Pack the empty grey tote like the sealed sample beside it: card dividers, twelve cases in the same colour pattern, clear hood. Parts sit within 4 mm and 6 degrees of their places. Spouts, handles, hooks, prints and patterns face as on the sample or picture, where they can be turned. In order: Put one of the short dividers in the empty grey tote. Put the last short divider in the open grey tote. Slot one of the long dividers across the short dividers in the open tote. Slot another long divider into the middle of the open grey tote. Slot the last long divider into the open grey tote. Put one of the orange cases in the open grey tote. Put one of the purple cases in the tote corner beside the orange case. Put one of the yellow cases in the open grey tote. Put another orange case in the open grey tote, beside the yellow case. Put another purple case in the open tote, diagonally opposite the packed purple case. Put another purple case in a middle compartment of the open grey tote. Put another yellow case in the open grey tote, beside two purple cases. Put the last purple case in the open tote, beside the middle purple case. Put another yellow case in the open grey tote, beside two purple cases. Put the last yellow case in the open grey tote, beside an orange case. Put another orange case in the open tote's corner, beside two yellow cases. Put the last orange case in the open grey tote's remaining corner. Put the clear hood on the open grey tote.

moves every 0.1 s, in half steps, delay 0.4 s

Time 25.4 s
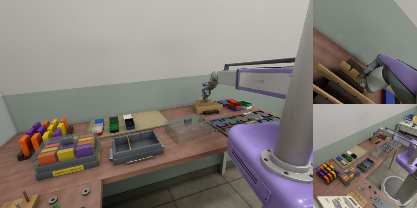C519 R593588528500600500480500598000t515540621i523553621m506553622r492529570l484530561e603534477

R419482412500470502500r500500496
R417488409500468500500
R419490410500468500500
R419490412500466502500
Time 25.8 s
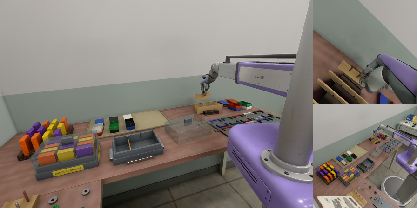C519 R585576520500600500468500595000t515540621i523553621m506553622r492529566l483531557e598525468

R417490409498466502500
R419490412498466502500
R417490409500464502500
R417490409500462502500
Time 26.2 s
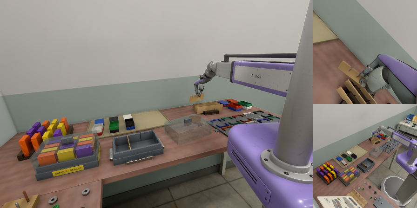C519 R569574503501600501449500586000t515540621i523553621m506553622r492529564l483531556e589524454

R417490409500462502500
R419490412498464502500
R419490412498464500500
R417490411498462500500
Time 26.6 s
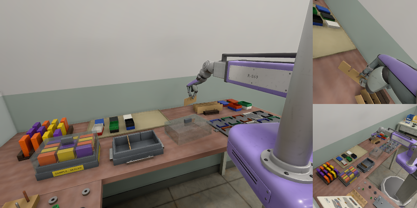C519 R553573486500600501431500572000t515540621i523553621m506553622r492529564l483531556e580522442

R417492409500462502500
R417492411500462502500
R419492410498462502500
R417494411498462502500
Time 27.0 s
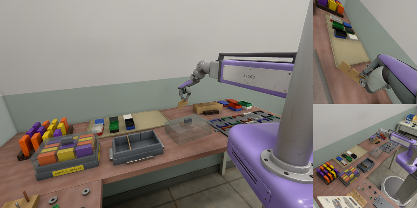C519 R538571469501600500416500553000t515540621i523553621m506553622r492529564l483531556e570521432

R419498412498464502500
R417504411500464502500
R417508411500464502500
R417512411498466502500
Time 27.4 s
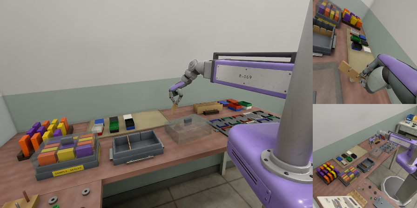C519 R522570452501600501405500531000t515540621i523553621m506553622r492529564l483531556e559520423

R419514412498466500500
R417516411498468500500
R417518411500468502500
R420520416500470502500
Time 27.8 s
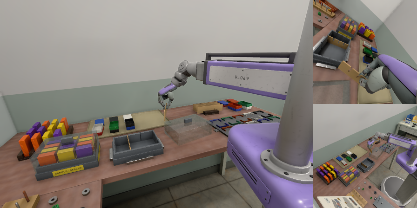C519 R504571434500600501400500505000t515540621i523553621m506553622r492529564l483531556e547521415

R427522421500472502500
R439528434498478502500
R454536451498482502500
R471532470498488502500
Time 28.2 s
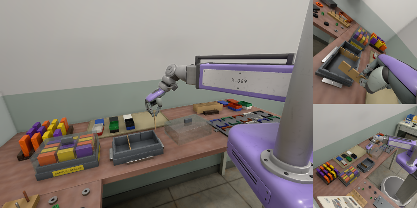C519 R490574419500600501401501486000t515540621i523553621m506553622r492529564l483531556e533524407

R488518488
hold
R502500498500500500500
hold
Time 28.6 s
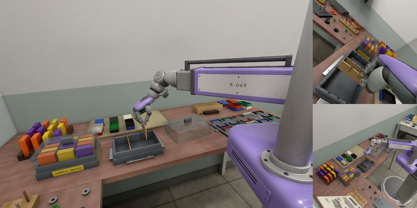C519 R479580407500600500404500472000t515540621i523553621m506553622r492529564l483531556e524529402

hold
R502498500t500510496i499497499
hold
R504498503
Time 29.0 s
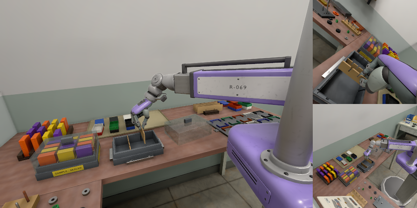C519 R478581406500600500404500471000t515540621i523553621m506553622r492529564l483531556e523529402

R504498503
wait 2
R500504498504498501500
R501510496508496500500
R501512496
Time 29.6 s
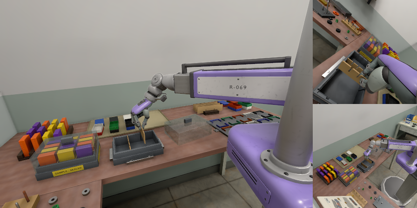C519 R478581406500600500404500471000t515540621i523554621m506553622r492529564l483531556e523529402

R502510498
R502508498
R503506496500498500500
R503508496498498500500
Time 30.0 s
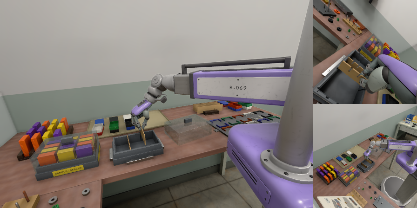C519 R478583406500600503405501469000t515540621i523554621m506553622r492529564l483531556e523530401

R502510500496500499500
hold
R502502502498500500500
hold
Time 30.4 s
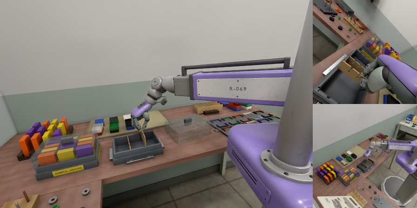C519 R478585406501600503405501468000t515540621i523554621m506553622r492529564l483531556e523532400

hold
hold
hold
R500508500496500499500
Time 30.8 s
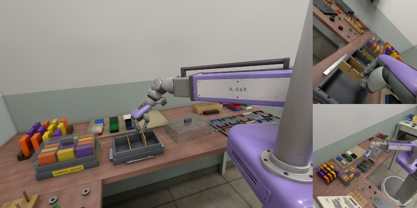C519 R478586406501600502405501468000t515540621i523554621m506553622r492529564l483531556e522533402

R500518502494500497500
R500530502494500497500
R502534500
R502534498
R502530498
R500522500
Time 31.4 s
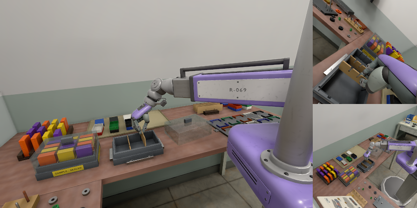C519 R478589406502600499405502468000t515540621i523554621m506553622r492529564l483531556e521536403

R502516500t500507497i500498499
R502510500t500502499i500499500m500498499r500500499
R502506498t500499500i500501500m500501500r500500501
Rr499500500
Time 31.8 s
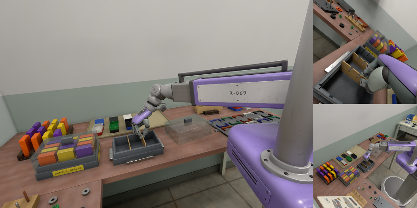C519 R478595406503600498405502468000t515540621i523554621m506553622r492529564l483531556e521541403

Ri500501500m500501500r500500499
Rt500499500i500501500m500501500r500500499
Rt500497500i500503501m500503500
Rt500495500i500506501m500506500r500500503l500499504
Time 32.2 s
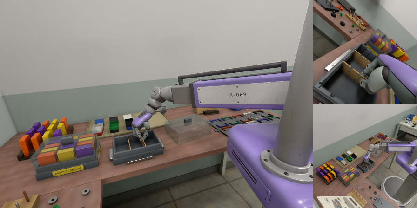C519 R478597406502600498405502468001t514538622i523554621m506554622r492529565l483531557e521542403

Rr499501507l500500504
Rt501498500m500504500r499501505l500500506
Rr500500503l500500506
R502486500r500501503l499501508
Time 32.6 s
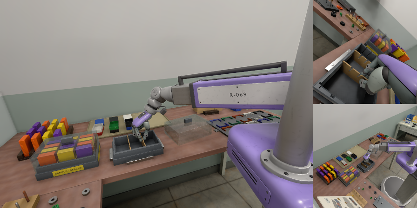C519 R478597406503600498405502468005t514536622i523557622m506557623r492529565l483531557e521542403

R502464500500502502500r500501503
R511444508500506502500r500501503l500501505
R526434523500514500500r500501503l500501503
R548442546500522500500r500501503
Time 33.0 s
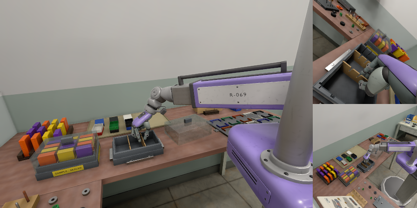C519 R478597406503600498405502468013t515533622i523561623m506562623r492529572l482531565e521542403

R569462566500528500500l500501502
R581480578500530500500
R586488583502532500500
R588492586502534500500
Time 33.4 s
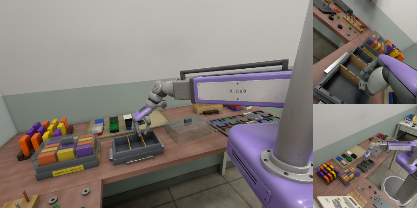C519 R481587409502600498403501474013t515533622i523561623m506562623r492531577l482532569e526533405

R590496586502536500500
R587498588500536498500
R588498586500538498500
R587498588502538498500
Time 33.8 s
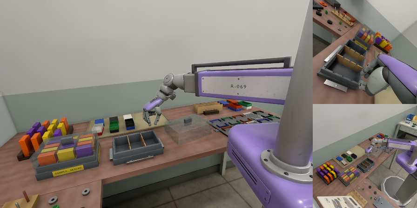C519 R497583426501600498400501497013t515533622i523561623m506562623r492531578l481532570e541531412

R588500586502540500500
R588500586502540500500
R590500586502540498500
R590500586502540498500
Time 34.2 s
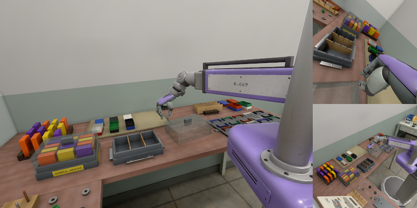C519 R512583440501600497402501518013t515533622i523561623m506562623r492531578l481532570e555530419

R588500586502540498500
R588500586502540498500
R588500586502540498500
R589500588502540498500
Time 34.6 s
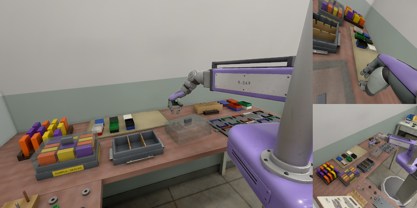C519 R528583456500600498410501543013t515533622i523561623m506562623r492531578l481532570e567531427

R588502586502540498500
R588502586502538498500
R588502586502538498500
R587502588502538498500
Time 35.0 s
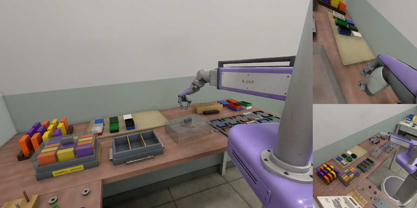C519 R545583473499600498424501565013t515533622i523561623m506562623r492531578l481532570e577531435

R588502586500538500500
R590502586500536500500
R590502586502534498500
R584504583502532498500
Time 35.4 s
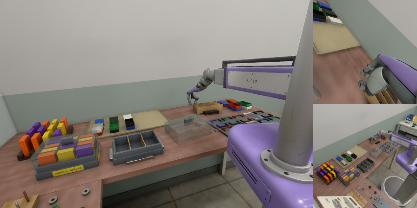C519 R561584489499600499442500582013t515533622i523561623m506562623r492531578l481532570e586531446

R579506580502528498500
R568510570502524498500
R557520555502520498500
R538520536500516498500
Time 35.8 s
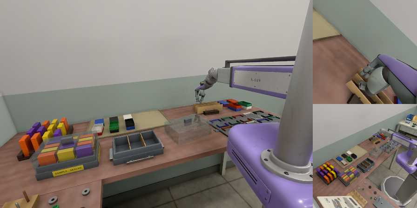C519 R578584506499600499463500593013t515533622i523561623m506562623r492531578l481532570e595532458

R519512516
hold
hold
hold
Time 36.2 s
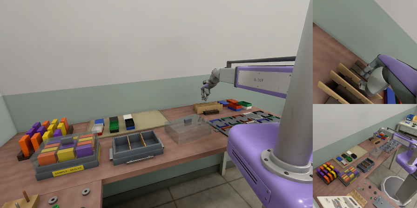C519 R590587518499600500478500597013t515533622i523561623m506562623r492531578l481532570e601535468

hold
hold
hold
R501498496
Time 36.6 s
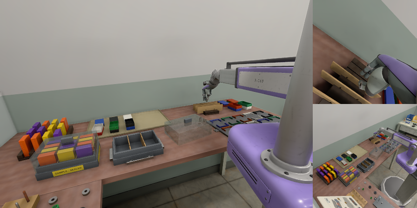C519 R591588520500600500480500598013t515533622i523561623m506562623r492531578l481532570e601535468

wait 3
R500512498
R500524498
R502532500
R502530500t500501500i500498499m500499500
R502524498t500505500i500495499m500496500
